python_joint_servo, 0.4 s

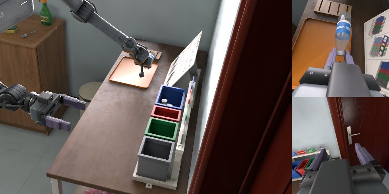R joints -33 19 -12 134 21 -12 6, 438 -246 1168, 100 0 -4, 0 -100 0, 94. L joints 13 42 -29 59 -4 -70 114, 432 637 857, -2 70 -71, 100 2 0, 29. Torso joints 602. Base. Camera 800 -904 1797, -18 79 -59, 96 28 9
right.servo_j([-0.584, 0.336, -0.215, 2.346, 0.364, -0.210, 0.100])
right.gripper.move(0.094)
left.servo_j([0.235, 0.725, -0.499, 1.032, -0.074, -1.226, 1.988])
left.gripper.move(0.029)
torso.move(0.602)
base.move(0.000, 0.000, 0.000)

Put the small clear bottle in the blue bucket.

right.servo_j([-0.582, 0.336, -0.215, 2.345, 0.364, -0.210, 0.100])
left.servo_j([0.265, 0.699, -0.453, 1.004, -0.097, -1.246, 1.979])
left.gripper.move(0.023)
